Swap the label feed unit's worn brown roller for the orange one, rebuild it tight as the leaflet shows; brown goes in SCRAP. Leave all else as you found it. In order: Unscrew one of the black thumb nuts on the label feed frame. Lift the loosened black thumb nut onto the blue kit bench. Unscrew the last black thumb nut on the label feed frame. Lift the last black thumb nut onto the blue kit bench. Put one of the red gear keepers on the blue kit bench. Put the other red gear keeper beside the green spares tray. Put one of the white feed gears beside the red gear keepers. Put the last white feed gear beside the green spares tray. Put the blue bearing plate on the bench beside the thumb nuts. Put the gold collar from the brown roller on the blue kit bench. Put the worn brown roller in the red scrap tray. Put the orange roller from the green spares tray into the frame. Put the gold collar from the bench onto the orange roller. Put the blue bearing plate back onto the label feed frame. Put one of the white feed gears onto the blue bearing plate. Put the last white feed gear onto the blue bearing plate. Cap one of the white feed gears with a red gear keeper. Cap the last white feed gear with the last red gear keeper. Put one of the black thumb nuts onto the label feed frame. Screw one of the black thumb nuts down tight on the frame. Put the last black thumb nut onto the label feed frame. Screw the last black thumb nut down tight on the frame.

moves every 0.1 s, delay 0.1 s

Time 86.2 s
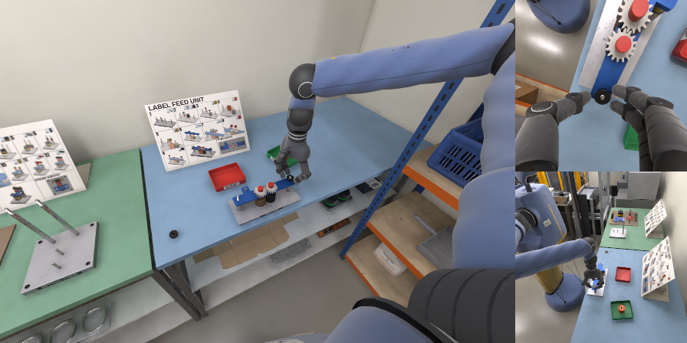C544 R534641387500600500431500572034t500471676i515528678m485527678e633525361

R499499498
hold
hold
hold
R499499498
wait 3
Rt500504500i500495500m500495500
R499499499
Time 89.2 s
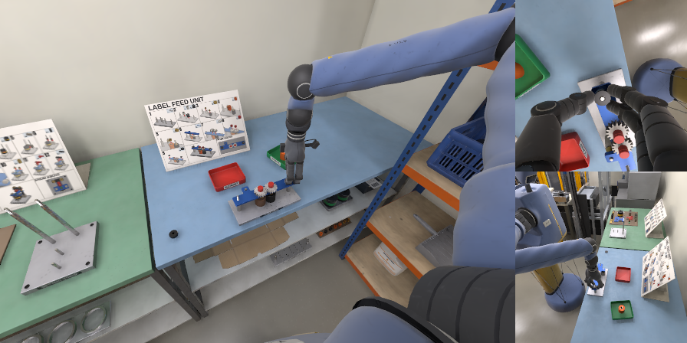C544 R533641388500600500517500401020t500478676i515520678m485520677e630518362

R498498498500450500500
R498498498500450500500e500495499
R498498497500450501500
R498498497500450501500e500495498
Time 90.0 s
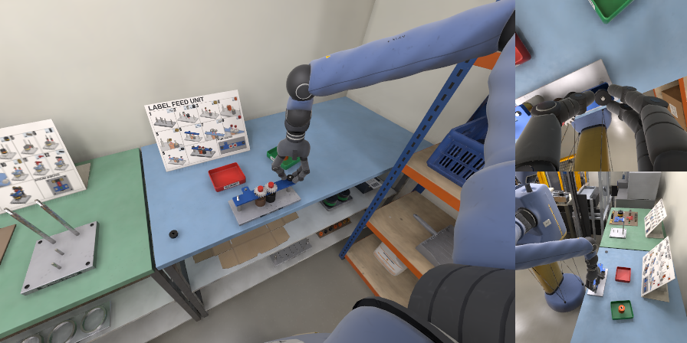C544 R533641388500600500600500506020t500478676i515520678m485521678e628514361

R499498497500451500500e499496499
R500499497500464500500
hold
R499498498
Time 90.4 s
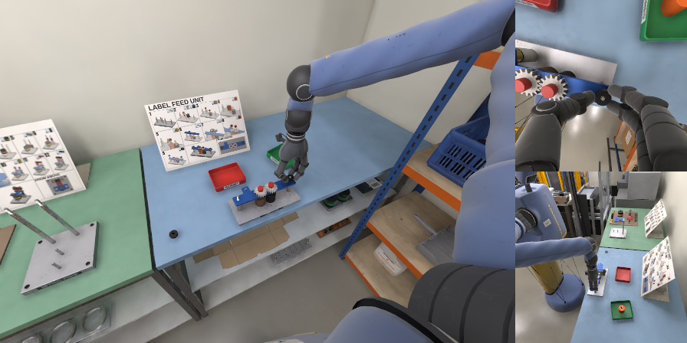C544 R533641387501600500580499560020t500479675i515521678m485521678e627511361

R499498498500500500500
Ri500494498
Rt500504499m500495499
Rt500502499i500498499m500498499
Rt500499500i500501500m500501500e506509500
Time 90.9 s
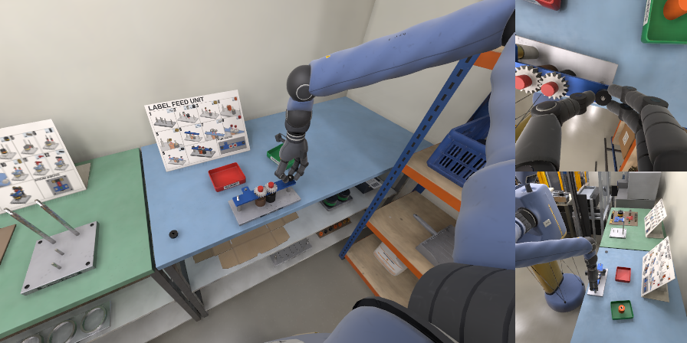C544 R533641387501600501579499561020t500479675i515520678m485521678e627511361

R499497499500514500500t500498500i500502500m500502500e509519501
R499497499500532500500t500497500i500502500m500502500
R499498500500544500500t500496500i500503500m500503500
R499498500500548500500i500503500e504507500
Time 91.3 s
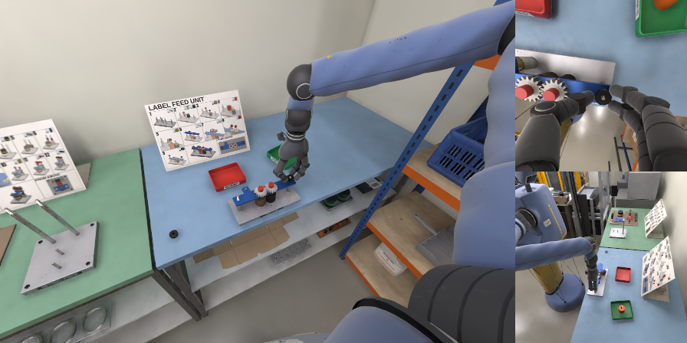C544 R533641387500600500590500543024t500477676i515523678m485523678e629516361

R499499500500550500500i500503500
R500498500500550500500t500498501i500503500m500502500e504506499
R500499500500550500500t500498501
R500498500500549500500t500498501e501500499
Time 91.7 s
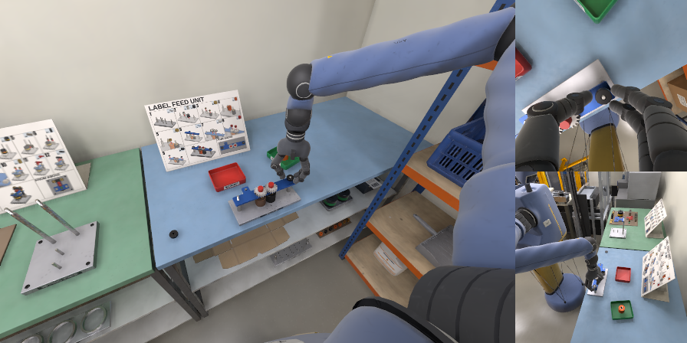C544 R533641388500600500597500474030t500474676i515526678m485526678e630518362

R500499499500549500500m500501500
R500498500501548499500t500499500e501501500
R501499499500549499500
R500498499500550500500e504505499
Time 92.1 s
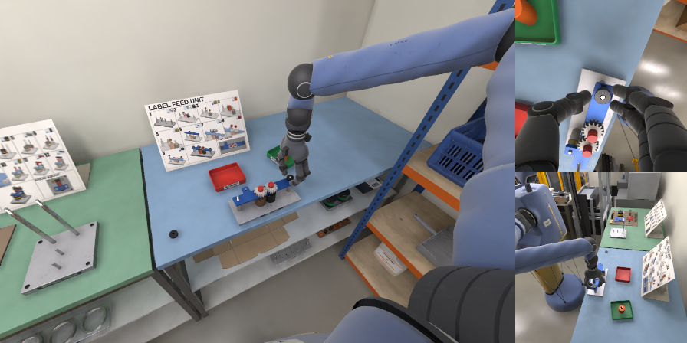C544 R533641388500600500556500417033t500472677i515528678m485527678e630518362

R501498499500550500500
R501498499500550500500
R500499498500550500500e504506499
R500499498500550500500
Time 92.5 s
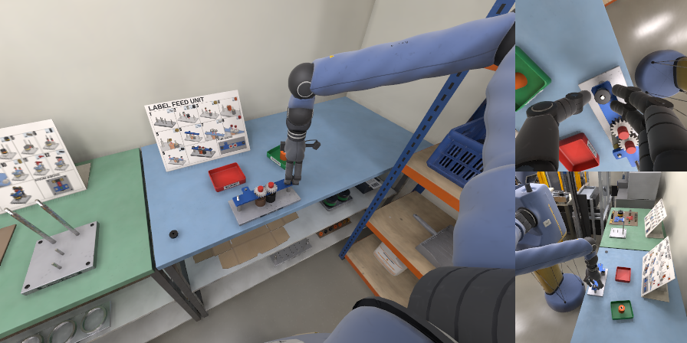C544 R534641388500600500487500401034t500471677i515528678m485527678e632521361

R500498498500549499500
R501498498500549499500e502506500
R500499498500550500500
R499498498500550500500e504505499
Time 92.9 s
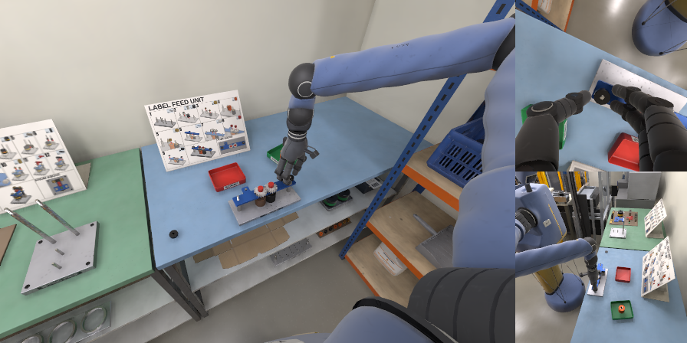C544 R534641388500600500425500434034t500471677i515528678m485527678e632522361

R500498497500550500500
R500498497500550500500e502505499
R500499497500550500500
R499498498500550500500
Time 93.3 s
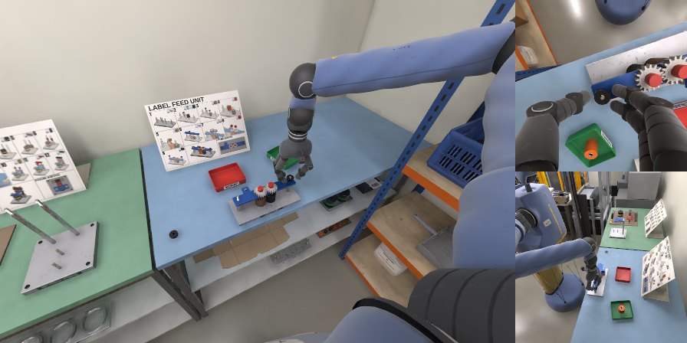C544 R534641387500600500400500502034t500471677i515528678m485527678e633524361

R499499498500550500500e501505500
R498499497500545500500
R498498498500528500500
hold
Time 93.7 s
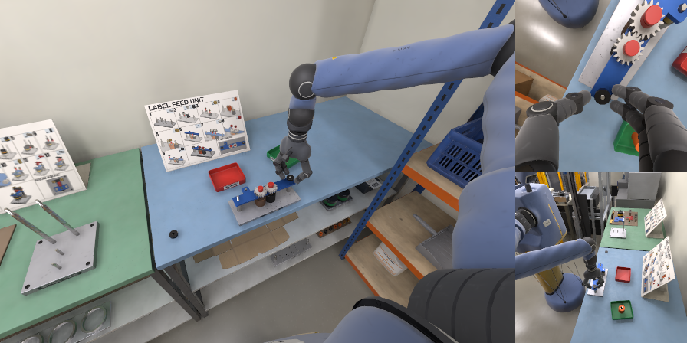C544 R534641387500600500425500566034t500471677i515528678m485527678e634526361

hold
hold
hold
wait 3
Rt500505500i500495500m500495500e499496499
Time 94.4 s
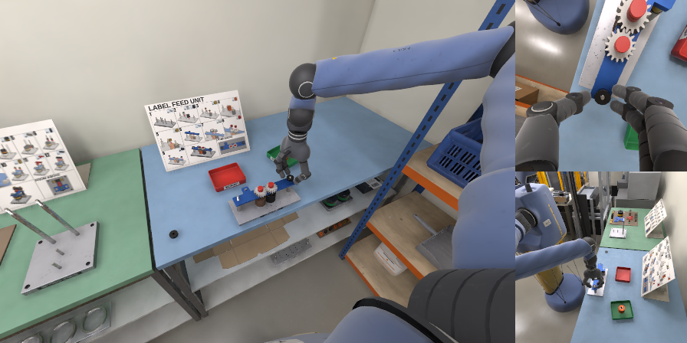C544 R534641387500600500431500572034t500471677i515528678m485527678e634526361

hold
R499499499t500505500i500495500m500495500e498492499
R500500499t500505500i500495500m500495500e498492499
R500500499t500501500i500499500m500499500
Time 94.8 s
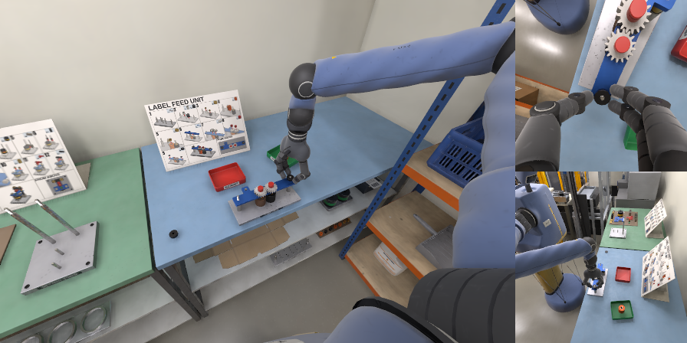C544 R534641387500600500431500572025t500476677i515523678m485523678e633523361

R499500498500497500500t500504499i500497499m500498499
R500500499500480500500t500506497i500496498m500496498
R500500500500461500500e500498499
R500499500500452500500t500507498i500495499m500494499
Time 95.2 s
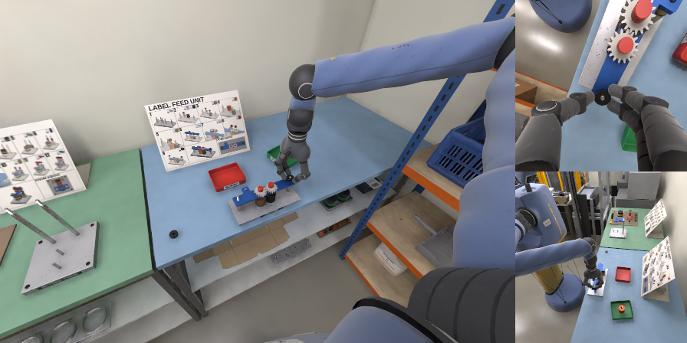C544 R534641387500600500423500564021t500478676i515521678m485521678e633522361

R499498500501450500500i500495499
R499498500501450500500e498498500
R499499500500450500500t500507498
R499499500500450500500e497495500
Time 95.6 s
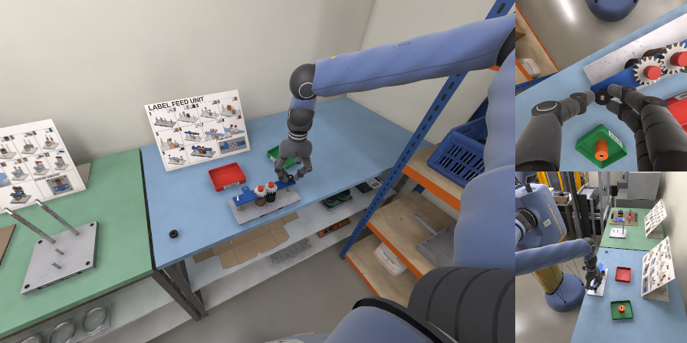C544 R534641388500600500400500498020t500478676i515520678m485520678e632520361

R499499500500451500500
R499499500500452500500
R499499500500451500500
R498499499501450500500
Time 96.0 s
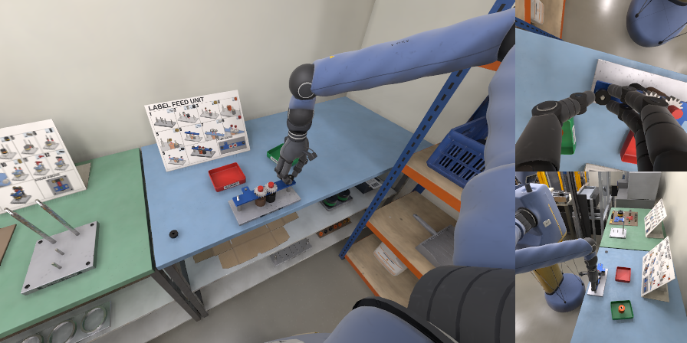C544 R534641388500600500425500433020t500478676i515520678m485520678e631518361

R498499499501450500500
R498499499500450500500
R498499499500450500500e498496500
R498499499500450500500
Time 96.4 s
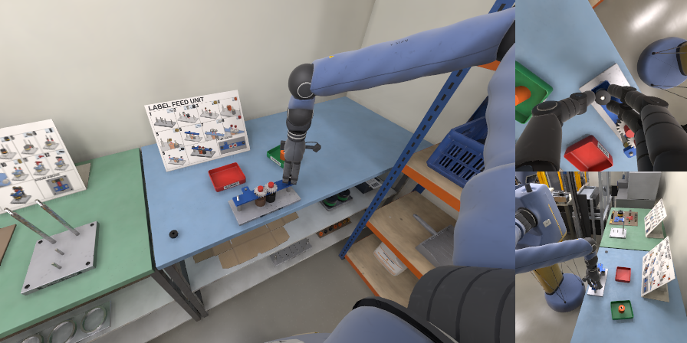C544 R534641388500600500489500401020t500478676i515520678m485520678e631518361

R498499499501450500500e497496500
R498499498500450500500
R498499498500450500500e500494499
R498499498500450500500
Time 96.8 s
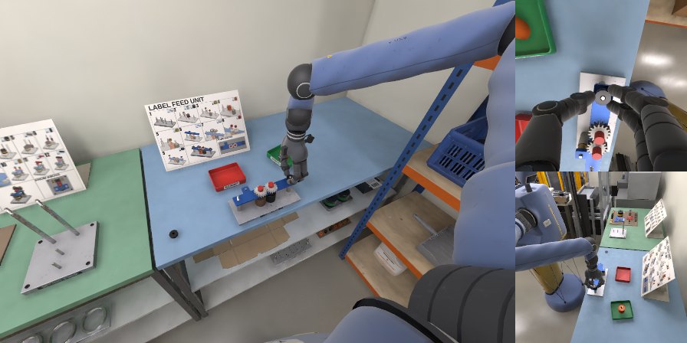C544 R533641388500600500558500418020t500479676i515521678m485520678e629515362

R499499498500450500500
R499499497500450500500e500497499
R499499497500450501500
R499499497500450501500e500495498
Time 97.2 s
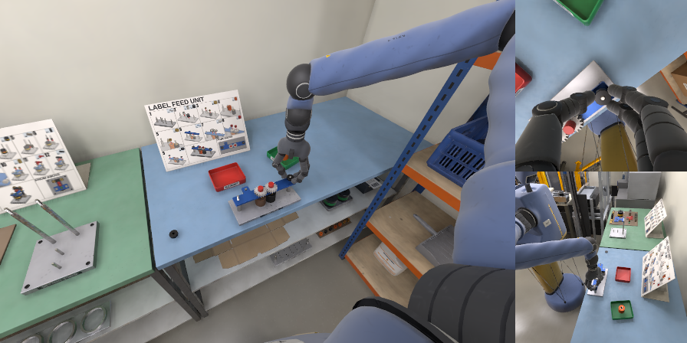C544 R533641388501600500597499477020t500479676i515521678m485521678e628513361

R500499498500450500500
R500499498501450500500
R499498498500463500500
R499497498500483500500
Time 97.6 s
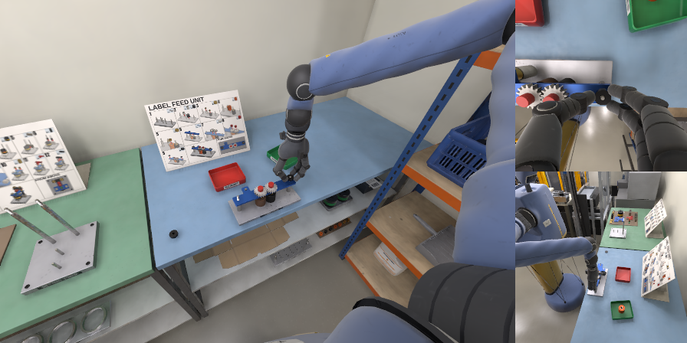C544 R533641387500600500588500548020t500479676i515521678m485521678e627510361

R499496499500496500500e506505499
R499495499
hold
hold
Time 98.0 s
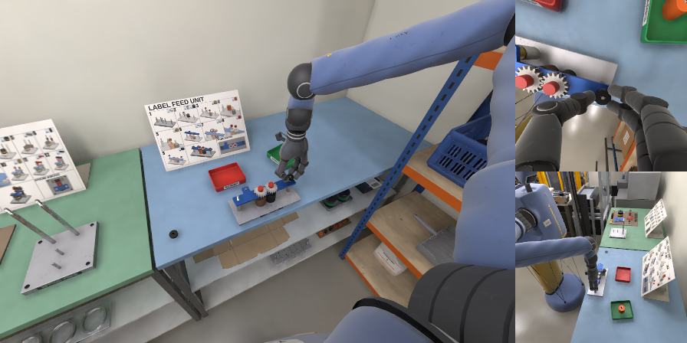C544 R533640387500600500579500561020t500479676i515521678m485521678e628511361

hold
R499494498
R499490498
R500488499
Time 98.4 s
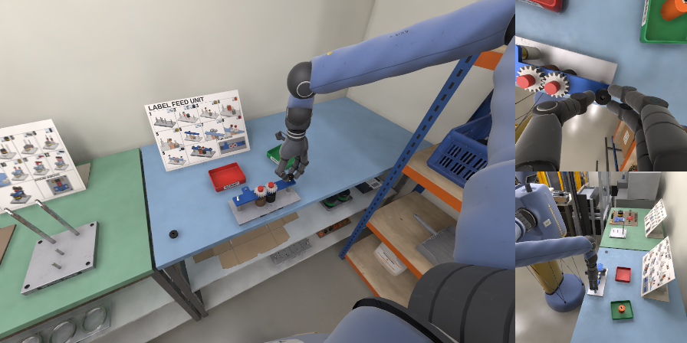C544 R533639387500600500579500561020t500479676i515521678m485521678e628511360

R499490499
R499493499
hold
hold
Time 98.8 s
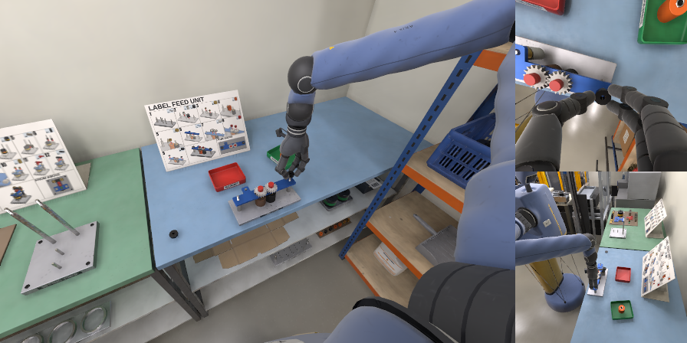C544 R533636387500600500579500561020t500479676i515521678m485521678e628509360

hold
R494489496
R486481493500502500500
R472483487500509500500
R460492481500518500500e469492515
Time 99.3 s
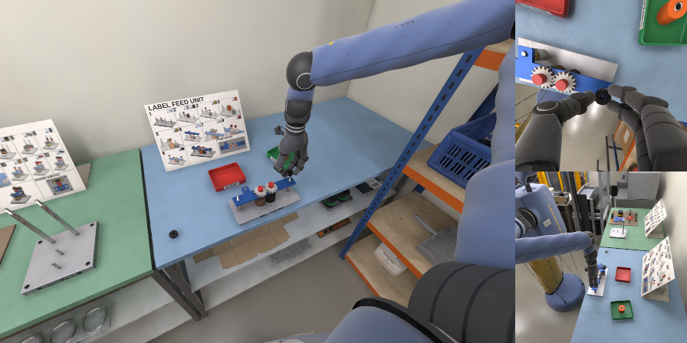C544 R530632386500600500580500560020t500479676i515521678m485521678e627507359

R450498477500522500500e459493520
R446499476500523500500e454494521
R444499475500523500500
R444498474500523500500
